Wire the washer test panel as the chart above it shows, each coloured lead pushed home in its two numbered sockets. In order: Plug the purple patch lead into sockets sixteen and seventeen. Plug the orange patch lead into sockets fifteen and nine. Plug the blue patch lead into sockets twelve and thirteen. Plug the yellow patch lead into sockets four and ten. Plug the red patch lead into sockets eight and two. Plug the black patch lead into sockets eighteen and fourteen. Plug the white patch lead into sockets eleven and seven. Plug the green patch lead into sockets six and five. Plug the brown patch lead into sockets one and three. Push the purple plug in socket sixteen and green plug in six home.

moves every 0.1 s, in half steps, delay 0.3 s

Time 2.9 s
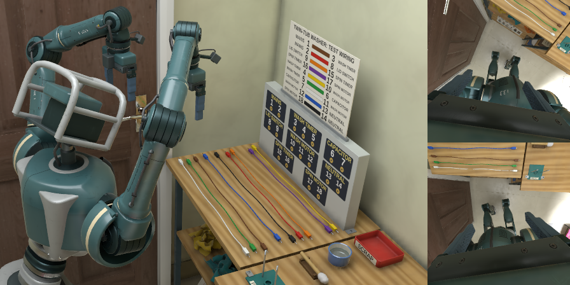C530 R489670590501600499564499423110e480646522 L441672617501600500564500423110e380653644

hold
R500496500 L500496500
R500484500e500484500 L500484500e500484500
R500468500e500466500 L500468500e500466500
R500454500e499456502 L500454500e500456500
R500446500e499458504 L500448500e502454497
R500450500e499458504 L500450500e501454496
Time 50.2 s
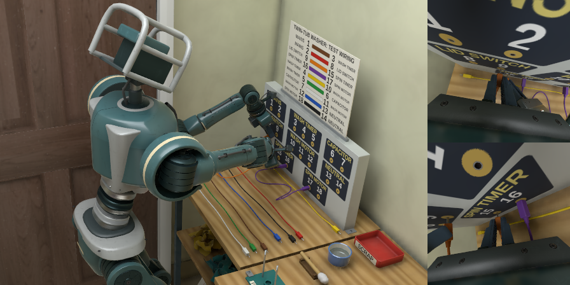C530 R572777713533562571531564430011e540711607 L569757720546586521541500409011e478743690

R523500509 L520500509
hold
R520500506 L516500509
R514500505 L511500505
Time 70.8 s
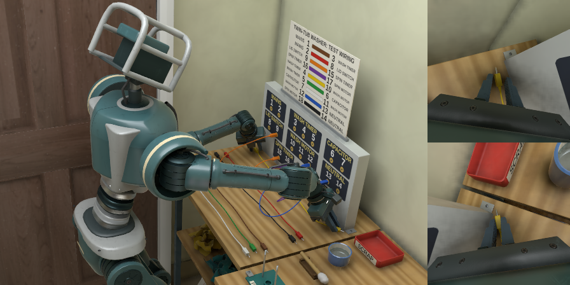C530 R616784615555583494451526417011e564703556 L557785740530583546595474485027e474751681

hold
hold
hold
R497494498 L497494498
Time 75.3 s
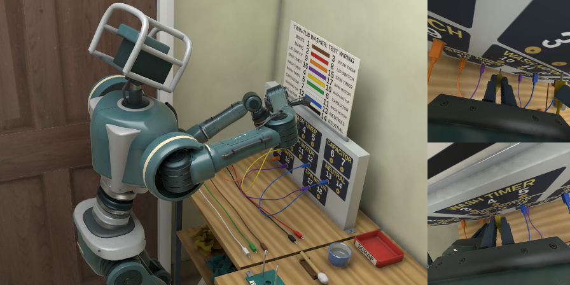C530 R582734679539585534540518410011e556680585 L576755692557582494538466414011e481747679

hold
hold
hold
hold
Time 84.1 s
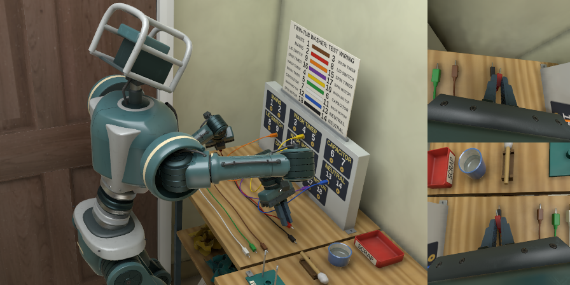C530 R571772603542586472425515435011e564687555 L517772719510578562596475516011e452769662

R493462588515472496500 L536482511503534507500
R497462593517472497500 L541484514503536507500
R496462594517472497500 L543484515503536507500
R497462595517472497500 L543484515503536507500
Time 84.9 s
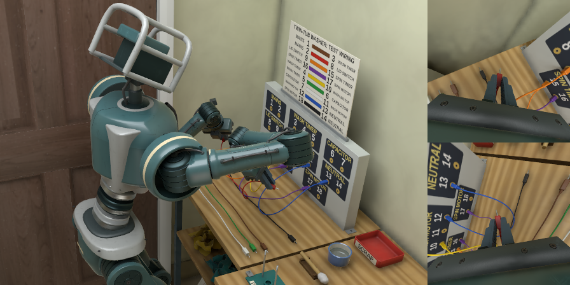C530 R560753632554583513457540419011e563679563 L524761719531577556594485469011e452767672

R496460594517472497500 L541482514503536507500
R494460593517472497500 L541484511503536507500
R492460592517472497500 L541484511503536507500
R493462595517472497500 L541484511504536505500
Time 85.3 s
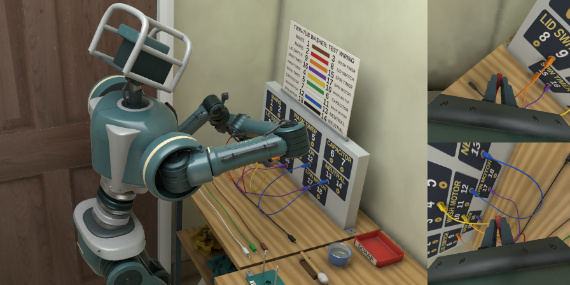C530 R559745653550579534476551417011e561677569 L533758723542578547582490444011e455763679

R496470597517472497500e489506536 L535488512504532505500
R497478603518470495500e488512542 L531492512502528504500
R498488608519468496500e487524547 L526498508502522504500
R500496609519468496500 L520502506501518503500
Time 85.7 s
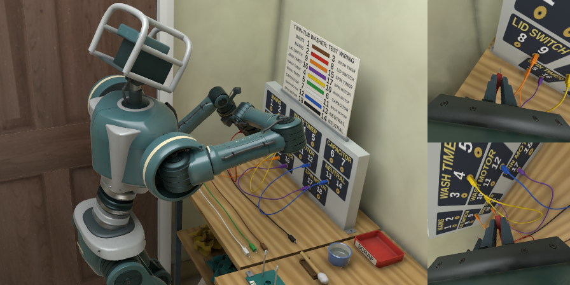C530 R558736673543573553494561421011e559677576 L542754725549579537564496423011e459758687

R502500609519470496500 L521502508501516503500
R506500604517472497500 L523504509501514503500
R518502583514478497500 L529506511501512503500
R528506561509486497500 L534506514502508501500
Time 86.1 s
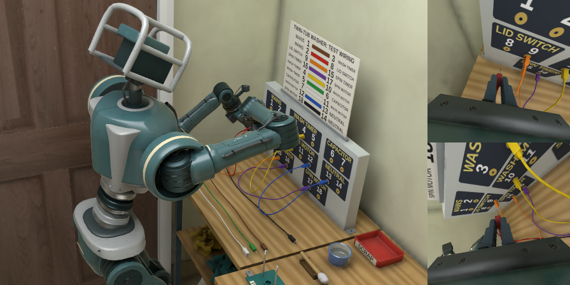C530 R557733696530564570514570430011e556682586 L548753727553580529549499413011e462754691

R529508535 L532504513
R521506515 L523504509
R512502504 L511502505
hold
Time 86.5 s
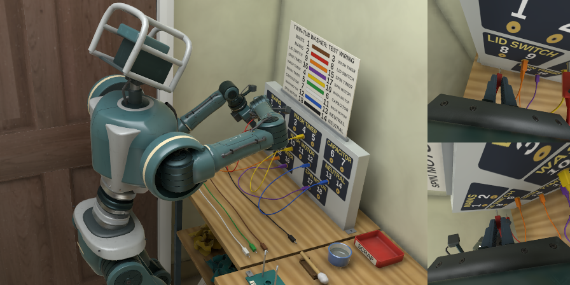C530 R561733715519556581526576441011e551689597 L555754730554581524541500409011e466750693

hold
hold
hold
hold
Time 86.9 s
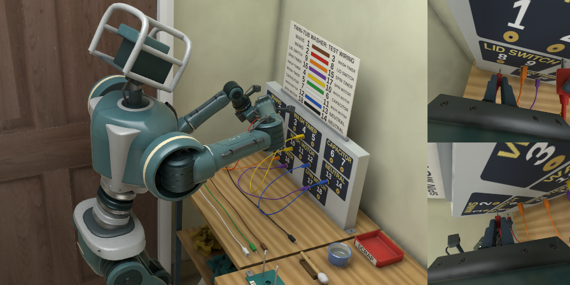C530 R563734717519556581526576441011e550690598 L558755731554581525541500409011e468748693

hold
R501502498
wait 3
R504502505 L507502505
R510504510 L513504509
R516504516 L518504513
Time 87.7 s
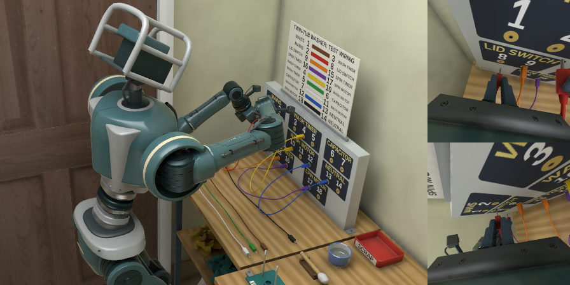C530 R564734717519556581526576441011e550691598 L558755731554581525541500409011e468749693

R520504516 L523504513
R524502514 L525502513
R526502511 L526500511
R528500512 L525500513
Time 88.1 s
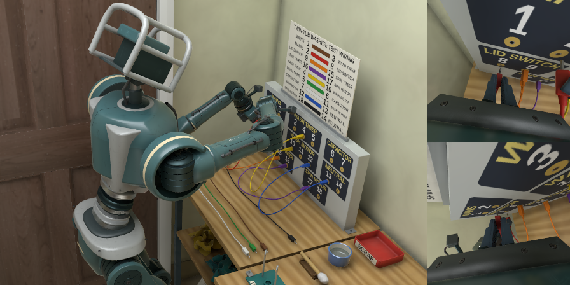C530 R566735719519556581526576441011e548692600 L560756733554581525541500409011e469747693

R528500512 L525500513
R526500511 L524500512
hold
R515500506 L514500507
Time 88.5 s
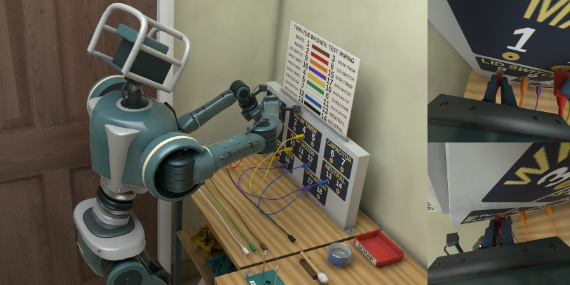C530 R569735721518557580526576441011e545696604 L564756734553582524541500409011e473743694

R511500505 L511500505
R504500501 L505500503
R498500499 L500500500
R498500499 L498500499
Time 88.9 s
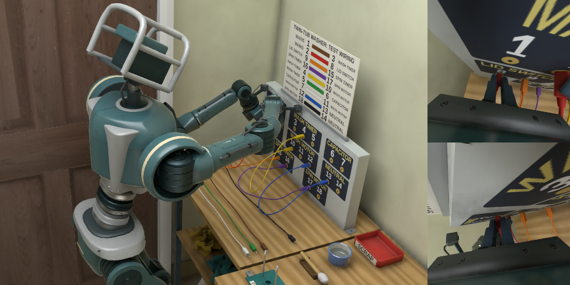C530 R570735721518557580526576440011e545697604 L565756735552582524541500409011e474742694

hold
hold
hold
hold
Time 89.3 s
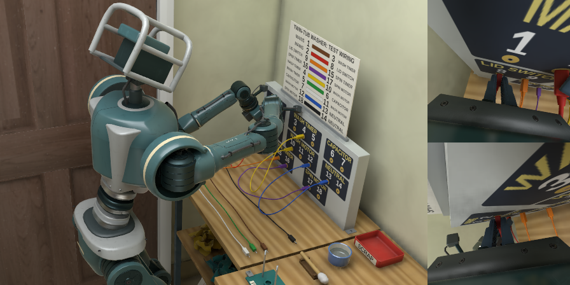C530 R570735721519556581527576441011e546695603 L565756735554581525541500409011e473744694

L498498499
L497498498
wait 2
R499500497500500500510 L497498498499500502510
R498500499500500500506 L497498498499500502509
R498498499
hold
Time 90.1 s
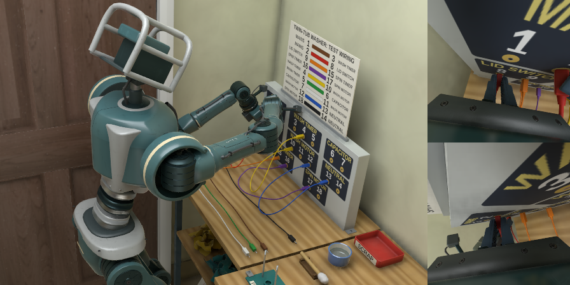C530 R570735721519556581526576441011e546695603 L565756735554580525541500409011e473744694

R498498496 L494498498
R489494488 L485492494
R481486475e521466473 L472484488500498500500
R475480458499502502500e526448462 L458476480498496499500
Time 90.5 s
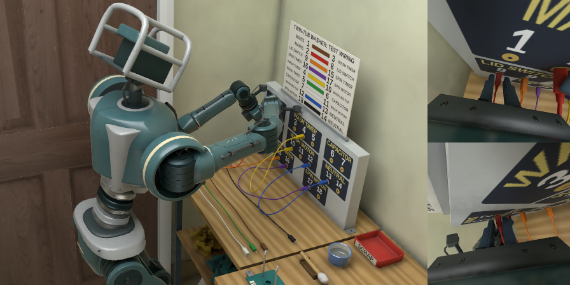C530 R569735721519556581527576441017e546695603 L564756734554581524541500409020e473744694

R476480447496506502500e526446455 L450472477495488497500
R485484444492512504500 L450478480492478497500
R495488443489516505500 L454484483489472495500
R502490445488518504500 L458488483487468494500
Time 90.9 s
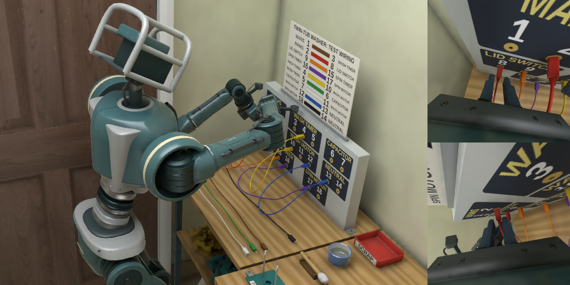C530 R566733716519556581526576441017e550688597 L558753732553581525543499410020e469747694

R503490446488518504500 L460488484486466495500
R506490446487518505500 L460488484486466495500
R506492446487518505500 L460488484487466494500
R503492446489518505500 L460490484487468494500
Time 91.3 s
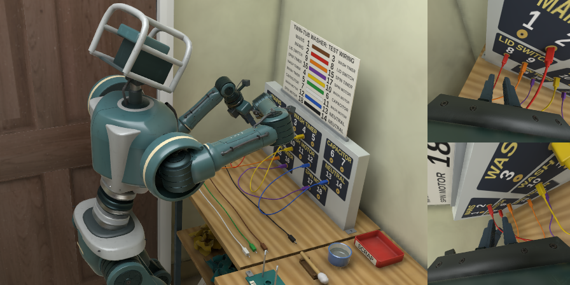C530 R564730703526562574517573433017e554680589 L548748728552581529559491420020e465752691

R504496442488520504500 L460490487489468495500
R507504437485522504500 L465494490492470497500
R511518435484524506500 L473500493497476501500
R513534429483528507500 L478506500502482501500
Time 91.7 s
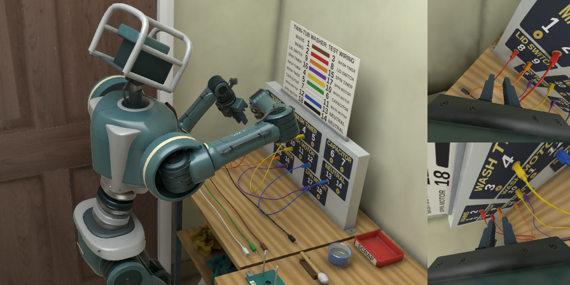C530 R565728691534569564505567426017e555674583 L539746724547582533577481439020e465755686

R515544423480530508500 L483510503506486502500
R513546421480530508500e503494485 L485510504508488503500
R511548420480530508500e503494485 L485510504507488505500
R513548419481530506500 L484512506507486505500
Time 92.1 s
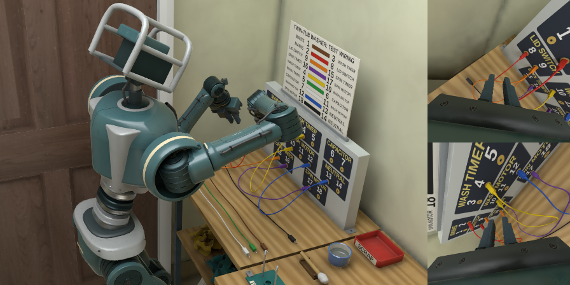C530 R568731677541577549488558419017e557671578 L532746723541582540587478455020e464757683

R513548419478530507500 L485512507508486503500
R511546420478530507500 L487512505508488503500
R511546420480530508500 L484512506508488503500
R511546420481530506500 L485510504508486503500
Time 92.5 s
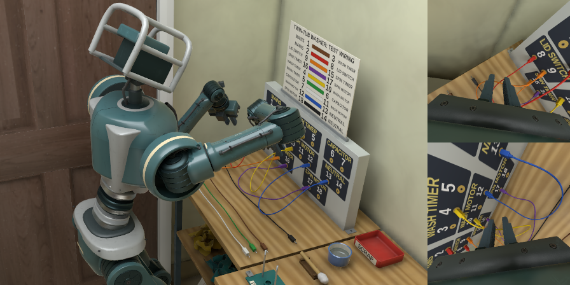C530 R570742659546585527466544417017e558670574 L529748724535581548591483463020e461759682

R510546419481530506500 L485510504508486503500
R510544419481530506500 L485512504507488505500e488504504
R510544419480530508500 L485512504507488505500
R509544421480528508500 L483512503508486503500
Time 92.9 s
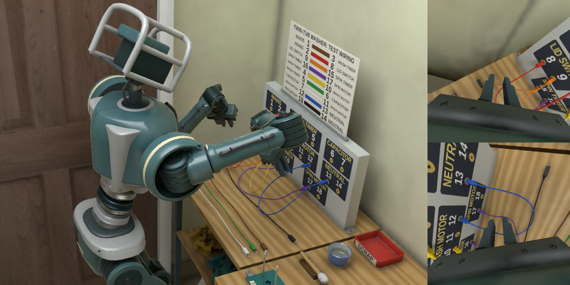C530 R573752641544590503446530422017e559673571 L526750725528578556595487471020e459761681

R510540426481526506500 L483518503506482502500
R508532435484524506500e504510491 L485526504504476501500
R505524443487522505500 L488536504504470498500
R505518450488518504500 L487542501502468497500
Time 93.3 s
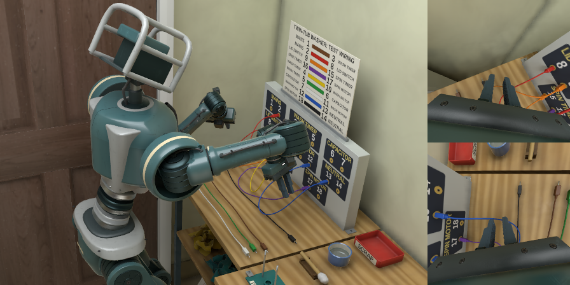C530 R575761624538591481428516433017e561677568 L522753726520576562598491480020e456762681

R506518453489516502500 L488546499501466496500
R505518455491516503500e509528477 L487548501501464496500e511510456
R504522459491514503500e509536477 L489550502501468496500e510510454
R504530466493512503500 L491552499501476496500
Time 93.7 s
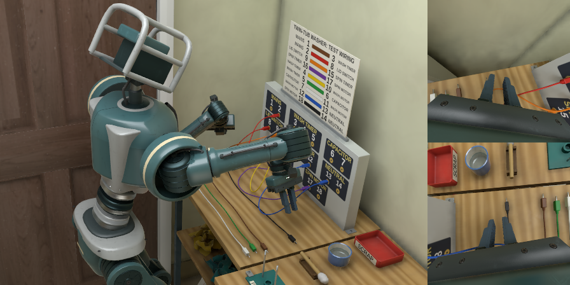C530 R577767611530589466417506444017e562680565 L519760727507574567599490501020e456764677

R502530480494508501500 L493546500501484498500
R501526491 L497534501500492500500
R499518497 L500520500
R500508500 L500508500
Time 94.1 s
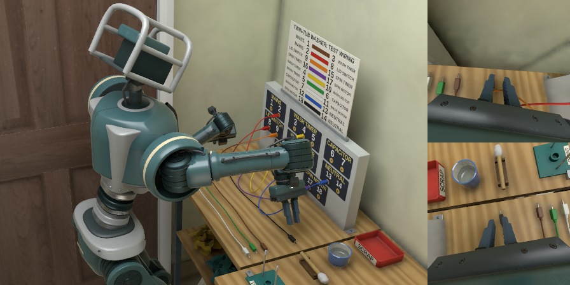C530 R578772602524587457412501453017e564686561 L517772727493574567596487524020e457766669

hold
L500500500
hold
hold
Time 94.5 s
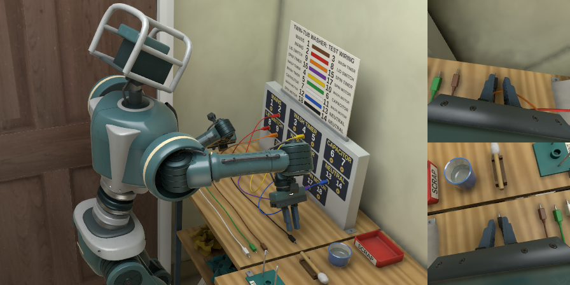C530 R578776601523587455411500454017e564688562 L516777727491574567595487528020e456766667

hold
L502500501
R500498500
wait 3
R500512500 L499510502
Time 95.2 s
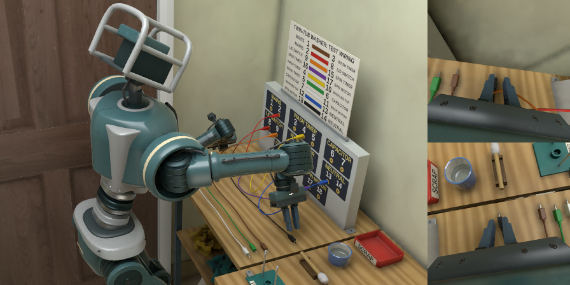C530 R578776601523587456411500454017e564688562 L517777727491574567595487528020e456766667

R498524499 L499520502
R498532499e502528501 L499530502
R498534499500498500500e502536497 L499534502501498498500
R498528499e502530497 L500530500
R500520500 L500518500
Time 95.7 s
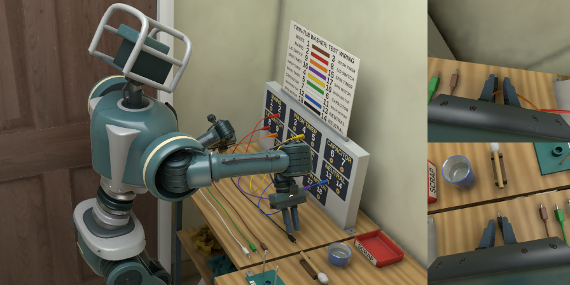C530 R578779601523587455411500454017e564689562 L517779727491574567595487527020e456767667

L500510500
hold
R500500500
R500500500500500500483 L500500500500500500480
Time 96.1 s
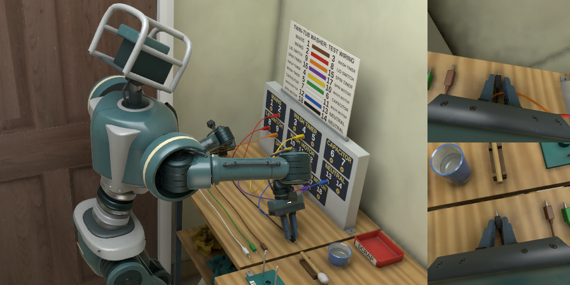C530 R578785601523587456411500454017e564695562 L516785727491573567595486528020e454767666

hold
hold
hold
hold
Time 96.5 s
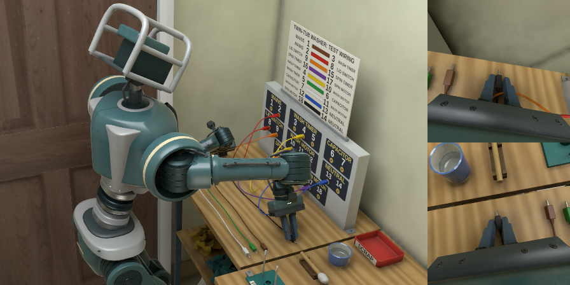C530 R578785601523587456411500454015e564696562 L516785727491573567595486528016e454767666

hold
R500490500 L501490498
R496478499 L499478497499502497500
R485464497500496500500 L493462493503504492500
R470452494500492500500 L484452489506504487500
